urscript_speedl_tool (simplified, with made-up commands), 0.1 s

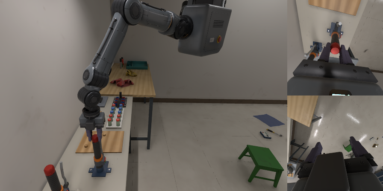R 399 136 1655, 0 100 0, 74 0 67, 94. L -203 479 515, 0 100 -1, 100 0 5, 32. Base. Camera 1487, 1 45 89, 100 -3 0

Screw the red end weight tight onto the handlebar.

right: speedl(in_tool([0.000, 0.000, 0.000, 0.00, 0.00, 0.00]), a=5)
right: rq_move(0)
left: speedl(in_tool([0.000, 0.000, 0.000, -0.03, -0.01, 1.03]), a=5)
left: rq_move(190)
set_base([0.000, 0.000, 0.00])
